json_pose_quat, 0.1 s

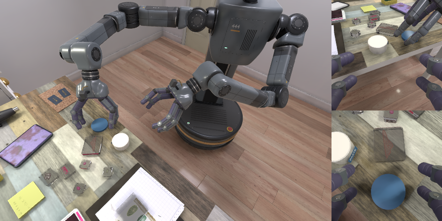R 657 -581 42, 49 9 -87, 19 -98 0, 104, tips 22 -61 176, 22 61 176, -22 64 176, -22 -64 176. L 607 -362 83, 46 -73 -50, -84 -54 0, 108, tips 22 63 176, 22 -64 176, -22 -63 176, -22 63 176. Camera 1015 -267 609, -64 -7 -77, -15 99 4
{"right": {"position": [0.657, -0.581, 0.042], "rotation": [0.025, -0.962, -0.091, -0.257], "gripper": 0.104, "thumb": [0.022, -0.061, 0.176], "index": [0.022, 0.061, 0.176], "middle": [-0.022, 0.064, 0.176], "ring": [-0.022, -0.064, 0.176]}, "left": {"position": [0.607, -0.362, 0.083], "rotation": [0.239, 0.760, -0.419, 0.437], "gripper": 0.108, "thumb": [0.022, 0.063, 0.176], "index": [0.022, -0.064, 0.176], "middle": [-0.022, -0.063, 0.176], "ring": [-0.022, 0.063, 0.176]}}

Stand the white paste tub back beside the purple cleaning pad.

{"right": {"position": [0.659, -0.575, 0.068], "rotation": [0.043, -0.952, -0.135, -0.272], "index": [0.022, 0.061, 0.175], "middle": [-0.022, 0.062, 0.175], "ring": [-0.022, -0.062, 0.176]}, "left": {"position": [0.606, -0.362, 0.084]}}
